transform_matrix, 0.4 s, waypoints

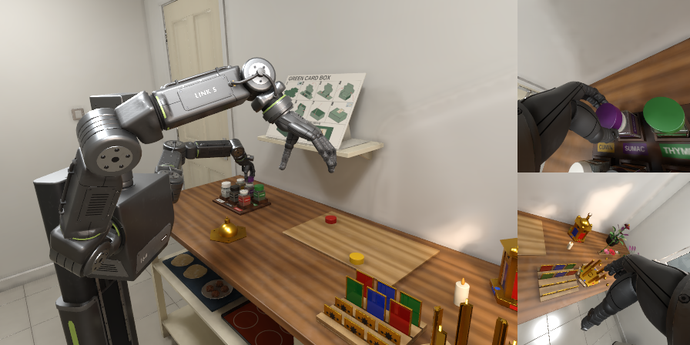R 568 -108 1299, 0 0 -100, 100 0 0, 81, tips 13 -10 103, 18 89 104, 3 90 105, -11 90 102, -24 88 86. L 214 789 977, -1 -1 -100, -22 -98 1, 41, tips 13 -12 105, 20 -65 105, 5 -65 105, -9 -36 47, -18 -35 42. Base. Camera 619 -786 1491, -21 93 -29, 98 20 -5
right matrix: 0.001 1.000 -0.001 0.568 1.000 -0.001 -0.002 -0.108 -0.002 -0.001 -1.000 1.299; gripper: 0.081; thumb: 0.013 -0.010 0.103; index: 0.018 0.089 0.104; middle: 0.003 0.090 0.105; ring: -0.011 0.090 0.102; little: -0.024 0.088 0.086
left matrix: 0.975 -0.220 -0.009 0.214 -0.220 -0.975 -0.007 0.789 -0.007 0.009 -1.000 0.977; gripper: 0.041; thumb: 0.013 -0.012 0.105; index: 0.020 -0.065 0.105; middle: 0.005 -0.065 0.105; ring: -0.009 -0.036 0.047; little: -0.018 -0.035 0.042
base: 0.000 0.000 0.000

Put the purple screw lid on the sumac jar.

right matrix: 0.002 1.000 -0.001 0.568 1.000 -0.002 -0.002 -0.107 -0.002 -0.001 -1.000 1.299
left matrix: 0.975 -0.221 -0.008 0.215 -0.221 -0.975 -0.008 0.788 -0.006 0.010 -1.000 0.965; gripper: 0.026; thumb: 0.013 -0.025 0.103; index: 0.019 -0.060 0.105; middle: 0.005 -0.058 0.104; ring: -0.009 -0.036 0.046; little: -0.018 -0.034 0.043
